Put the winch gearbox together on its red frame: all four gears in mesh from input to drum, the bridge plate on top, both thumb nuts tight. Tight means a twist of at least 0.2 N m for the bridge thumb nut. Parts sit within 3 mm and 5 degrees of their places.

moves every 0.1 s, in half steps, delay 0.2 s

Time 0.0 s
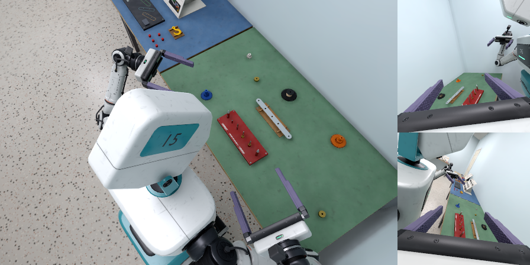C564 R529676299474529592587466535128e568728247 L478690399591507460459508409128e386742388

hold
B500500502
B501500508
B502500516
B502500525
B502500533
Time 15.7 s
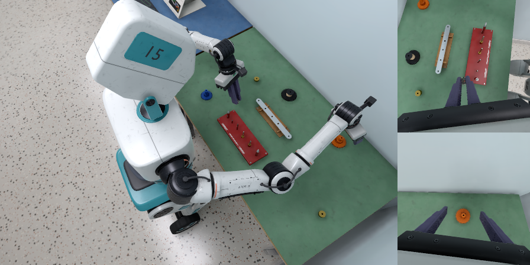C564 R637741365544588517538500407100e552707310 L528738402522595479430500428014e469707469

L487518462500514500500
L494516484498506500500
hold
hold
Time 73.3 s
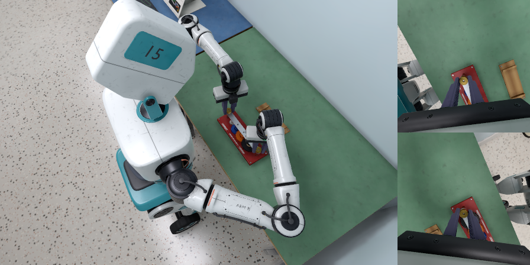C564 R547747350500600500400500510025e550693275 L519747397499600500597501526025e481687461

R500500500500588500500 L500500500500588500500
R500500500500608500500 L500500500500608500500
R500500500500610500500 L500500500500610500500
R500500500500610500500e500492498 L500500500500610500500
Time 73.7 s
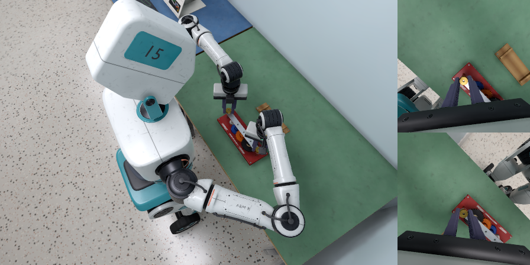C564 R547747350500600500414500552025e550693275 L519747397500600500598500482025e481687461

R500500500500610500500 L502500500500612500500
R500500500500612500500 L502500500498612500500
R500500500500612500500 L502500500498610500500
R500500500500610500500 L502500500500610500500
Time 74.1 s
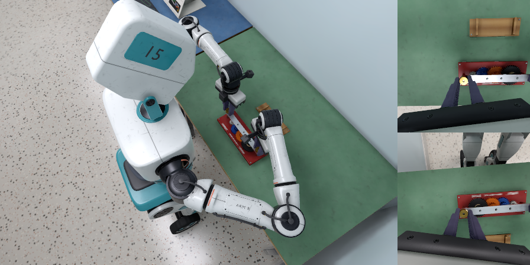C564 R547747350500600500480500598025e550692275 L519747397500600500552500415025e481688461

R500500500500610500500 L502500500500610498500
R500500500500612500500e500494498 L502500500498612500500
R500500500500612500500 L502500500498612500500
R500500500500610500500 L502500498498610500500
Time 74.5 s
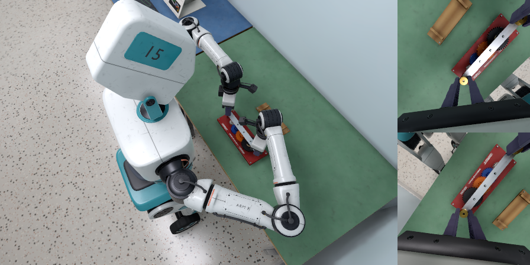C564 R547747350500600500560500580025e550692276 L519747397500600500472500404025e481689461

R500500500500610500500 L502500498498610500500
R500500500500612500500 L502500498498612500500
R500500500500612500500e500492498 L502500498498612500500
R500500500500610500500 L500500498498610500500
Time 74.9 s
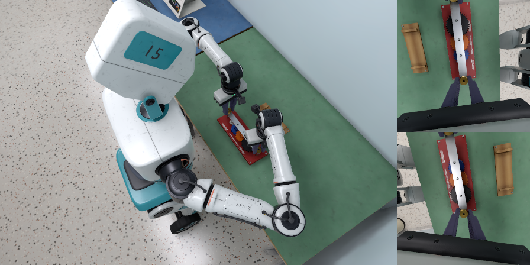C564 R547748350500600500600500510025e550692276 L519747397500600501410500456025e481690461

R500500500500610500500 L500500498498610500500
R500500500500612500500 L500500498498612500500
R500500500500612500500 L500500498498612500500
R500500500500610500500 L500500498498610500500
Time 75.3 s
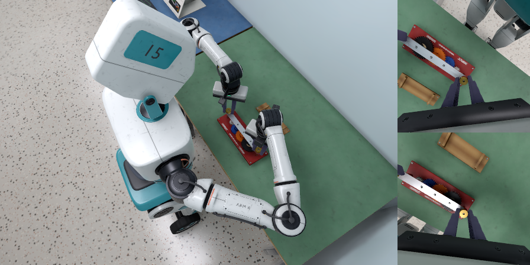C564 R547748350500600500574500433025e550691276 L519747397500600500407500537025e481690461

R500500500500610500500e500494496 L500500498500610500500
R500500500500612500500 L500500498500612500500
R500500500500612500500 L500500498500612500500
R500500500500610500500 L500500500500612500500
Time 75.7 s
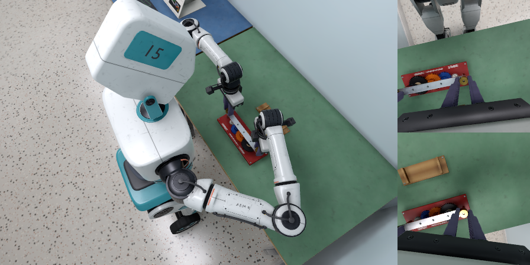C564 R547748350500600500500500400025e550690275 L519747397500600500465500594025e481691461

R500500500500610500500 L500500500500610500500
R500500500500612500500e500492498 L500500500500610500500
R500500500500604500500 L500500500500604500500
R500500500500564500500 L500500500500566502500
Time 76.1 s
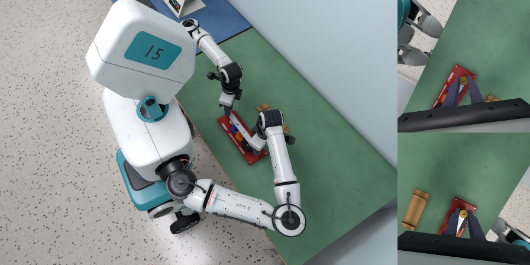C564 R547748350500600500426500433025e550690275 L519747397500600500546500589025e481692461

R500500500500524500500
hold
hold
R500500500500498500510 L500500500500500500510
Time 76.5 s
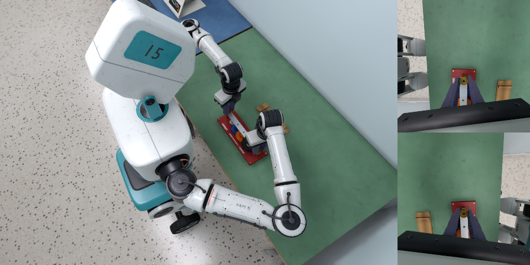C564 R547748350500600500405500467025e550689275 L519747397500600500577500564025e481692461

hold
hold
hold
hold
hold
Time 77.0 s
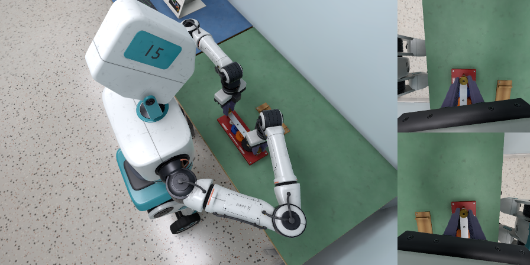C564 R547748350500600500406500467030e550689275 L519747397500600500577500564025e481691461

R500500500500494500500 L500500500500492500500
R500500500500454500500 L500500500500454500500
R500500500500412500500 L500500500500412500500
R500500500500394500500 L500500500500392500500
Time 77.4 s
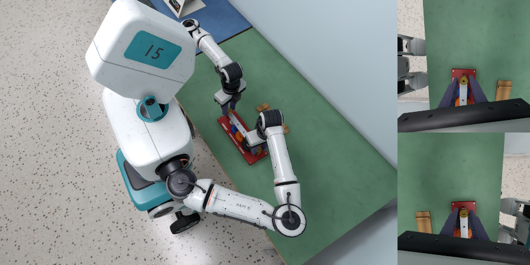C564 R547748350500600500406500465035e550689275 L519747397500600500575500566035e481691461

R500500500500390500500 L500500500500390500500
R500500500500388500500 L500500500500390500500
R500500500500388500500e500496500 L500500500500390500500e500502500
R500500500500390500500 L500500500500390500500e500492502
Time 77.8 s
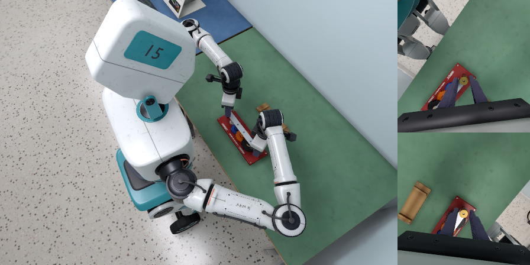C564 R547748350499600500454500411035e550690275 L519747397500600500512500599035e481691461

R500498500502390500500 L500500500500388500500
R500500500502388500500e500498498 L500500500500388500500
R500500500500388500500 L500500500500390500500
R500500500500390500500 L500500500500390500500
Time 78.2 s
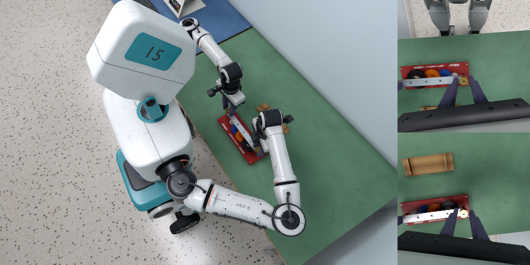C564 R547748350500600500535500406035e550691275 L519748397500600500435500576035e481690461

R500500500500390500500 L500500500500390500500
R500500500500390500500 L500500500500388500500
R500500500500388500500 L500500500500388500500
R500500500500388500500 L500500500500390500500
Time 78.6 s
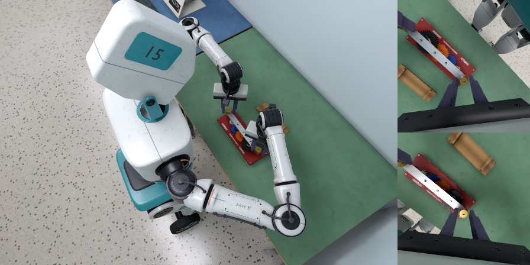C564 R547747350500600500593500463035e550691276 L519747397500600500400500503035e481690461

R500500500500390500500e500498498 L500500500500390500500
R500500500500390500500 L500500500500390500500
R500498500500390500500 L500500500502390500500
R500500500500390500500 L500500500502388500500
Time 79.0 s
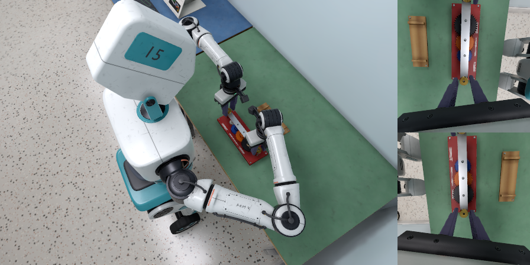C564 R547748350500600500590500544035e550692276 L519747397500600500431500427035e481689461

R502500500500390500500 L500500500500388500500
R500500500500388500500 L500500500500390500500
R500500500500388500500e500496502 L500500500500390500500
R500500500500390500500 L500500498500390500500
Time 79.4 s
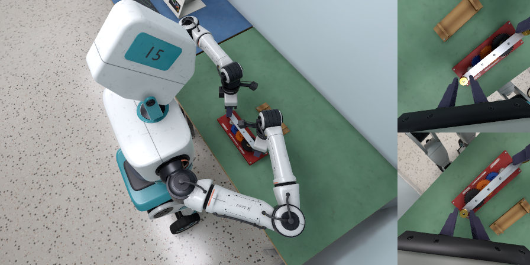C564 R547747350500600500528500596035e550692276 L519747397500600500508500400035e481689461

R500500500500390500500 L500500500500390500500
R500500500500390500500 L500500500500390500500
R500500500498388500500 L500500500500388500500
R500500500498388500500 L500500500502388500500
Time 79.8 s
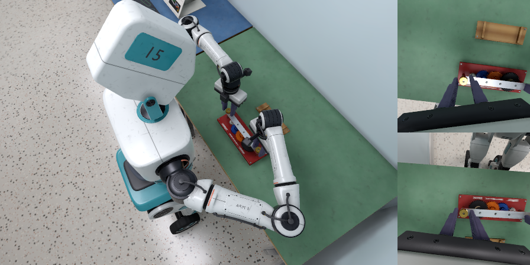C564 R547747350500600500447500585035e550692275 L519747397500600500579500438035e481688461

R500500500500398500500e500496500 L500500500502398502500
R500500500500436500500 L500500500500436502500
L498500500500476500500
R500500500500496500500
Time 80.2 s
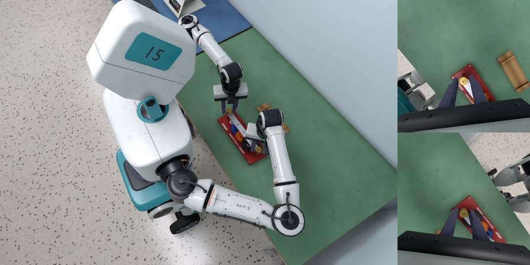C564 R547747350500600500402500520035e550693276 L519747397500600500599500515035e481687461

R500500500500500500465 L500500500500502500465
R500500500
hold
hold
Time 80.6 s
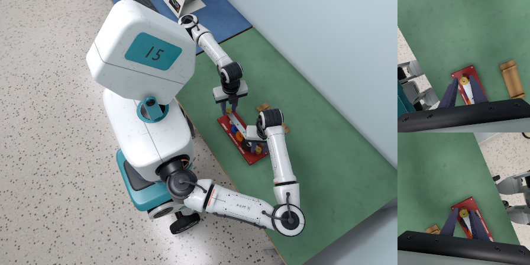C564 R547747350500600500400500510035e550693276 L519747397500600500597500525035e481687461

hold
hold
hold
hold
